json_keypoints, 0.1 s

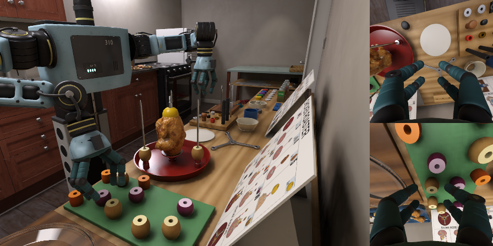R 447 -250 885, 38 -2 -92, 2 100 -1, 49, tips 18 -33 131, 19 32 131, -19 33 131, -19 -33 131. L 397 267 1021, 0 0 -100, 7 100 0, 27, tips 18 21 131, 19 -22 131, -19 -21 131, -19 21 131. Base. Camera 856 -477 1197, -57 75 -34, 80 60 -2
{"right": {"points": [401.0, -248.3, 996.1, 445.9, -284.5, 885.4, 447.2, -215.8, 884.8], "thumb": [18.5, -32.8, 130.9], "index": [18.6, 32.1, 130.8], "middle": [-18.6, 32.7, 131.2], "ring": [-18.6, -33.2, 131.1]}, "left": {"points": [397.1, 266.5, 1141.2, 398.9, 289.9, 1021.2, 395.4, 243.3, 1021.2], "thumb": [18.3, 21.2, 131.1], "index": [18.6, -21.7, 131.5], "middle": [-18.6, -21.0, 131.3], "ring": [-18.6, 21.0, 131.1]}, "base": [0.0, 0.0, 0.000]}

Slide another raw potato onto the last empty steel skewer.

{"right": {"points": [401.2, -248.5, 989.0, 445.9, -284.3, 878.1, 447.2, -215.1, 877.9], "thumb": [18.4, -33.0, 130.9], "index": [18.6, 32.0, 130.8], "middle": [-18.6, 32.9, 131.1], "ring": [-18.6, -33.6, 131.3]}, "left": {"points": [397.1, 266.7, 1141.2, 398.9, 289.8, 1021.2, 395.4, 243.5, 1021.2], "thumb": [18.3, 20.8, 131.5], "index": [18.6, -21.0, 131.7], "middle": [-18.6, -21.0, 131.5], "ring": [-18.6, 20.8, 131.1]}}
